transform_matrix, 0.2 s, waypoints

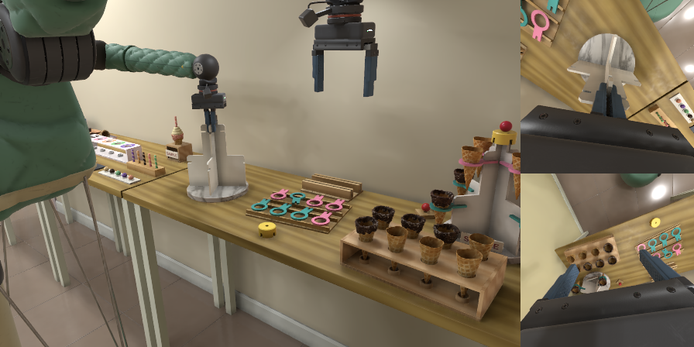R 532 -514 442, 0 0 -100, 0 100 0, 110. L 660 136 243, 0 0 -100, -64 77 0, 5. Base. Camera -132 -1004 555, 62 71 -33, 74 -67 -4
right matrix: -1.000 0.000 -0.002 0.532 0.000 1.000 0.002 -0.514 0.002 0.002 -1.000 0.442; gripper: 0.110
left matrix: -0.771 -0.637 0.001 0.660 -0.637 0.771 -0.002 0.136 0.001 -0.003 -1.000 0.243; gripper: 0.005
base: 0.000 0.000 0.000

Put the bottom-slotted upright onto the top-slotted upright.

left matrix: -0.771 -0.637 0.002 0.660 -0.637 0.771 -0.001 0.136 -0.001 -0.002 -1.000 0.235; gripper: 0.000
